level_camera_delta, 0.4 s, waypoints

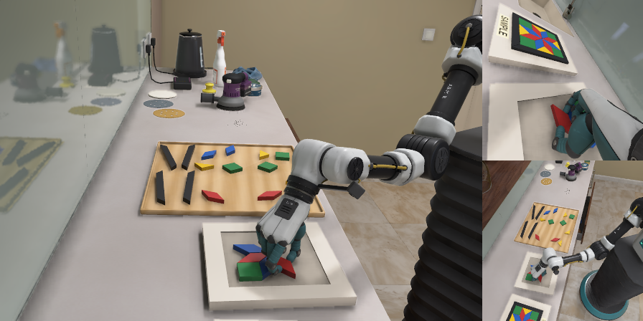R 112 531 745, 0 100 0, -62 0 -79, 15, tips 17 26 106, 18 67 108, 6 44 63, -10 42 56, -22 42 51. Base. Camera 548, 2 38 92, 100 -6 0

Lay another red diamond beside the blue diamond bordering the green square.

R500500500501501501497t500501500i500499500m500500501r500501500l500500500 B500500500
